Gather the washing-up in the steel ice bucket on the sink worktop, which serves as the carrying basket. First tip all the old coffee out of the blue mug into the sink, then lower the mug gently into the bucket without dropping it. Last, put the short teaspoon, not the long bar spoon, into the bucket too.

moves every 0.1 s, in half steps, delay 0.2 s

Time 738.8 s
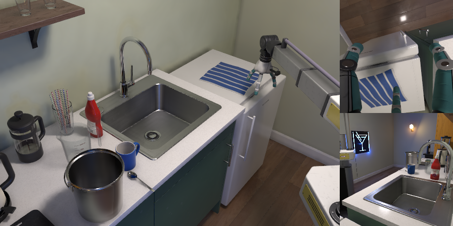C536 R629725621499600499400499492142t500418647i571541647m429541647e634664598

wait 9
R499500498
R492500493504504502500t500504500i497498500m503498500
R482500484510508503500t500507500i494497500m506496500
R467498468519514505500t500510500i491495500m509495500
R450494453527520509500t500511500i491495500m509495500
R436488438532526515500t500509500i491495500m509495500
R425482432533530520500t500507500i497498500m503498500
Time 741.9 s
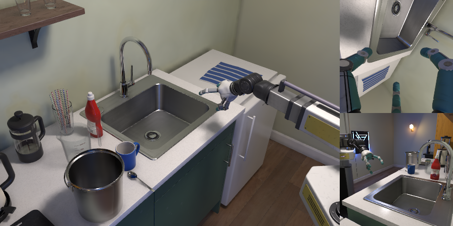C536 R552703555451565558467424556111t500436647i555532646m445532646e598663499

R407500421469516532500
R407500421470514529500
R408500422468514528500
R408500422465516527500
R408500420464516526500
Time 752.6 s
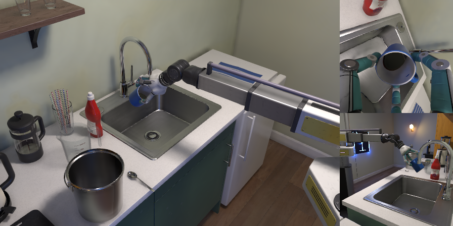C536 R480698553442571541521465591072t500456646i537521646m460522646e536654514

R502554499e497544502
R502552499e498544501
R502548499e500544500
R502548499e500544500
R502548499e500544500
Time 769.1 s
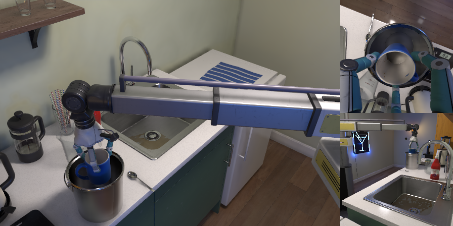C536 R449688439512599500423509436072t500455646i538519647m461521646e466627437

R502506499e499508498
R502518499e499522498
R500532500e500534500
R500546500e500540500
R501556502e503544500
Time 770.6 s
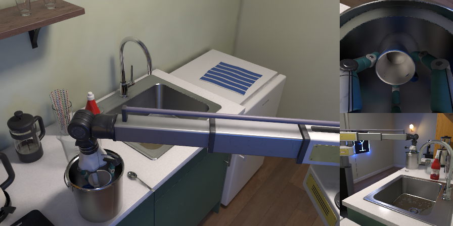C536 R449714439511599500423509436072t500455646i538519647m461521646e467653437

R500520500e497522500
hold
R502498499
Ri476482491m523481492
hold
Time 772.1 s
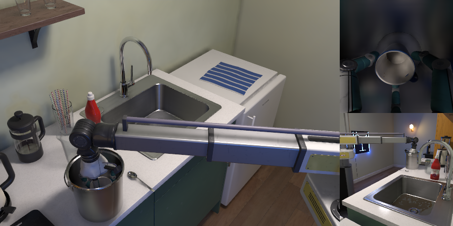C536 R449722439512599500423509436077t500452647i540521647m458522647e466661437

Rt500499500m499502500
hold
hold
Rt500501500
hold
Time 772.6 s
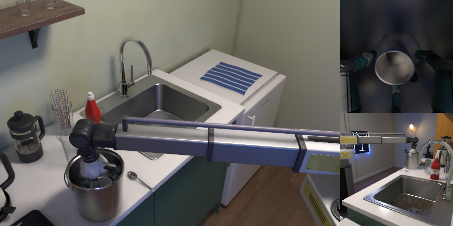C536 R449722439512599500423509436089t500447646i545526647m454526647e466661437

hold
hold
R500492500e500492500
R500478500e500478500
R502462499e500464500
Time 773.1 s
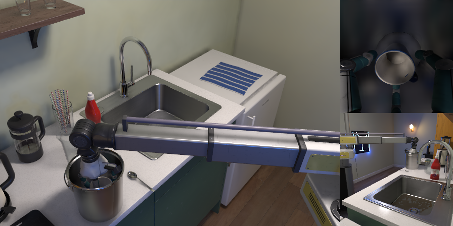C536 R449722439512599500423509436089t500447646i545526647m454526647e466660437

R503450500e499456498
R501442502e497456500
R500444500e496456501
R500444500e497456500
R500442500e497456500
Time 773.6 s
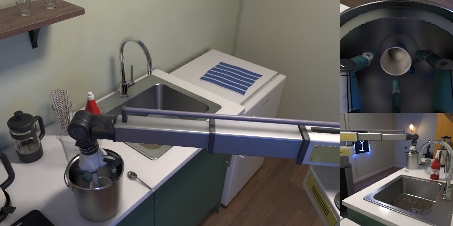C536 R449711439512599500423509436089t500447646i545526647m454526647e466649437

R500442500e497456500
R500442500e499456498
R500442500e499456498
R500442500e500456500
R500444500e500456500
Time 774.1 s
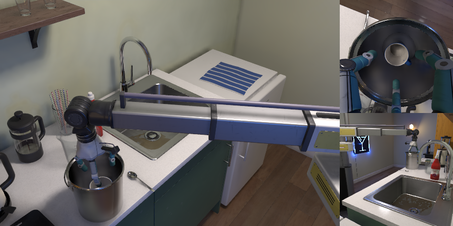C536 R449698439512599500423510436089t500447646i545526647m454526647e466636437

R503452500e503456500
R503466500e503468500
hold
hold
Ri499500500
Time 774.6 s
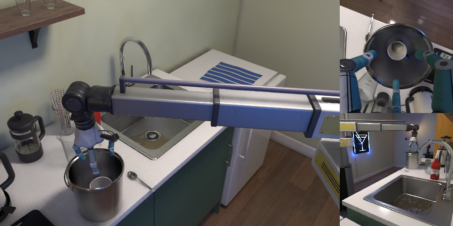C536 R449688439512599500423509436089t500447646i545526647m454526647e467627437

R511502504499498506500t500504500i496498500m503498500
R527502509501496514500t500507500i493496500m507497500
R552500517503494526500t500510498i491495497m509495497
R574496523506492536500t500511494i490494493m510494493
R587492526505490542500t500512490i490494489m510494489
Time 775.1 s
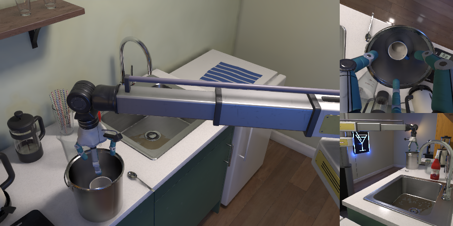C536 R452689440504600501424504435080t500452647i541524646m458524647e478627438

R588484527506488543500t500511488i491495489m510495489
R586476529509490544500t500511491i491495492m509495492
R586470529512492544500i491495496m509495496
R587462526515492544500t500505499i491495499m509495499
R585456527516492543500i495497500m505497500
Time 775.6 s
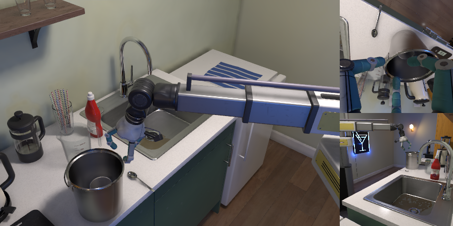C536 R472685447469595505433482429048t500468634i527516634m472516634e516627441

R582450527517494540500t500503500i495497500m505497500
R578448525516496536500t500505500
R558458518512498528500t500507500
R534472511508498519500t500505500
R515488506t500500499i498499499m502499499
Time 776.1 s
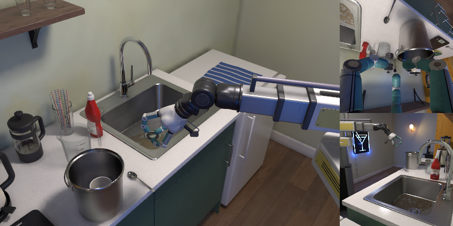C536 R496672455433573515448468421028t500476633i518510633m482511633e563627441

R504496502501500502500t500501498i495497497m505497497
Rt500499500i499500500m501500500
Rt500502500i498499499m502499499
Rt500501501i503501501m498501501
R500506500i502501501
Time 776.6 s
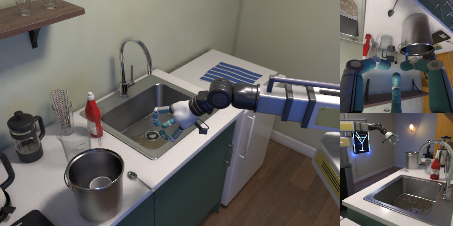C536 R498669456429568516451467419021t500479632i515509631m485509632e566627441

R500514500e500514500
R500524500e500526500
R500536500e500534500
R500546500e498542501
R500552500e496544501
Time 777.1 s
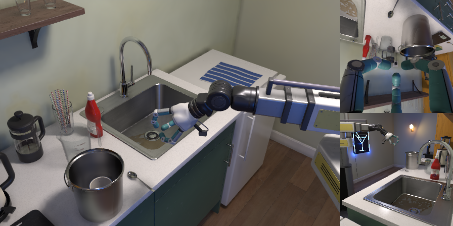C536 R498672456429568516451467419023t500480633i517510632m483510632e566630441

R501556502e496544501
R501554502e496544501
R500550500e497544500
R500548500e500544500
R500552500e499544498
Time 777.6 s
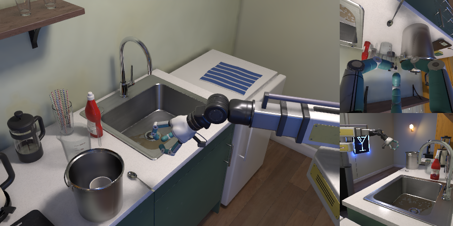C536 R498686457430570516450468420023t500480633i517510633m483510632e566645442

R500552500e497544500
R500550500e500544500
R502548499e502544499
R500552500e500544500
R500550500e498544501
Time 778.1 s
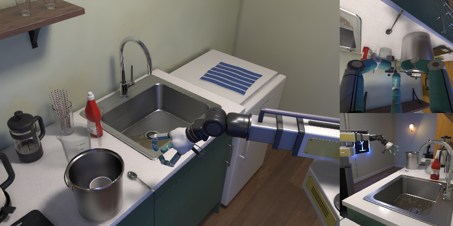C536 R498699457430570516450468420023t500480633i517510633m483510632e566657442

R500550500e500544500
R501550502e500544500
R500550500e500544500
R500550500e499544498
R500550500e500544500
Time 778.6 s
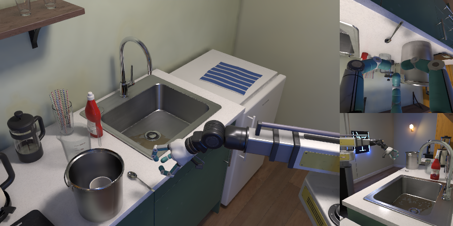C536 R498710457430570516450468420023t500480633i517510633m483510632e566667442

R500546500e502544499
R500540500e504544499
R502530499e506536498
R501516502e502520499
R501504502
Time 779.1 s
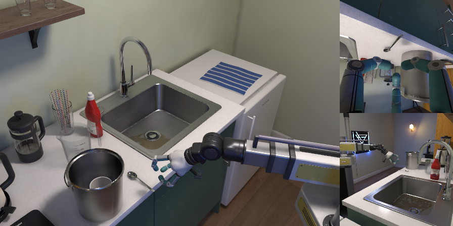C536 R498722457429569516450467419023t500480633i517510633m483510632e566680442

hold
hold
hold
R490514500498500491500
R480530503495500481500
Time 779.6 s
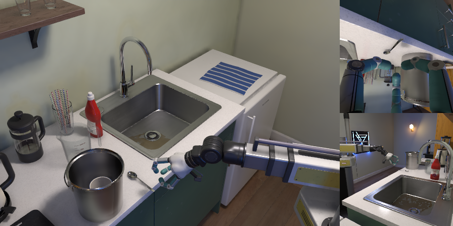C536 R498724457429568516451467419023t500480633i517510633m483510632e566682442

R469544506494500469500
R465552507492500461500
R463552509491500456500
R468546508490500455500
R475536507490500455500
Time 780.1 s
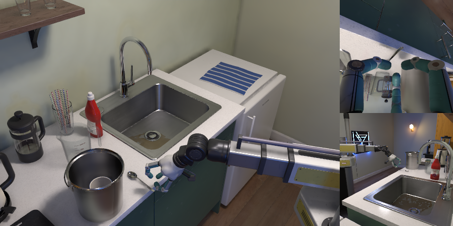C536 R492734458449585512443477421023t500480633i517510633m483510632e545682446

R481528505490500455500
R487522503489500457500
R493514501492500461500
R497506500494500469500
R500502500495500481500
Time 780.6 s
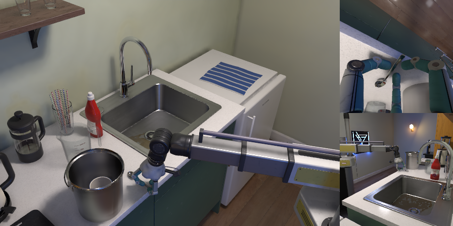C536 R488743459487599503438494422023t500480633i517510633m483510632e518682452

R501500502498500491500
hold
hold
Rt500502500i499499500m501499500
Rt500505500i496498500m504498500
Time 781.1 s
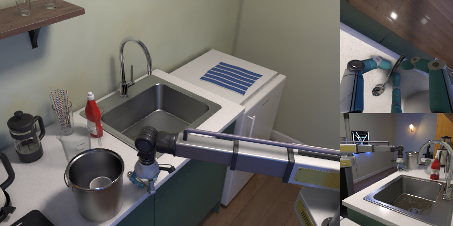C536 R488744459500600500437500422023t500480633i517510633m483510632e512682453

Rt500505500
Rt500505500i496498500m504498500
Rt500504500i496497500m504498500
Rt500504500i496497500m504498500
Rt500502500i496497500m504498500
Rt500499500i495497499m504497500
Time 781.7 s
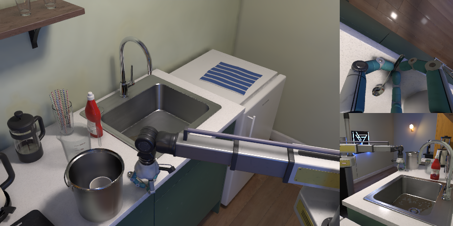C536 R488744459499600501437500422013t500486633i512507633m488507632e512682453

Ri495497499m504497500
R500500500i495497499m504497500
Ri495497500m504497500
Rt500501499i499499499m501499499
Rt500503498i497498497m503498497
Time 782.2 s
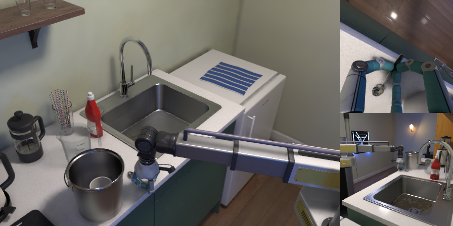C536 R488744459499600501437500422005t500485633i507505633m493505633e512682453

Rt500504498i496497496m504497496
hold
Rt500504498
hold
hold
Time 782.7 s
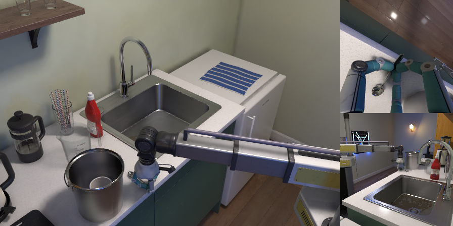C536 R488744459499600501437500422004t500486632i507504633m494504632e512682453

R500496500
R500490500e498490501
R500478500e498480501
R500468500e498468501
R500458500e498462501
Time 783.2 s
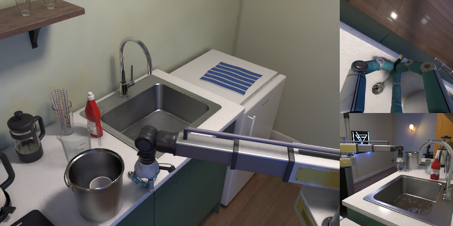C536 R488741459499600500437500422004t500486633i506504633m494504632e512680453

R500450500e498456501
R500440500e498456501
R500444500e498456501
R502442499e498456501
R502440499e498456501
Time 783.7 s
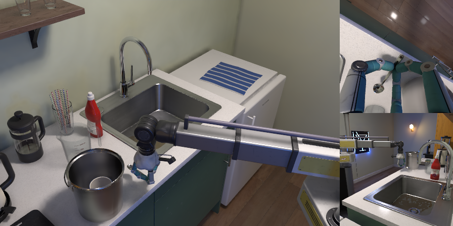C536 R488729459499600501437500422004t500486633i506504633m494504632e512668453

R500442500e498456501
R500442500e498456501
R500444500e498456501
R501442502e498456501
R501442502e498456501
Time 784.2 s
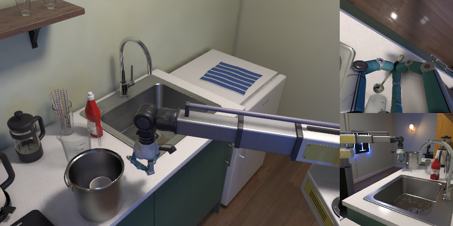C536 R488717458499600501437500422004t500486633i506504633m494504632e512655453

R500442500e498456501
R500442500e498456501
R500444500e498456501
R500442500e498456501
R500442500e498456501
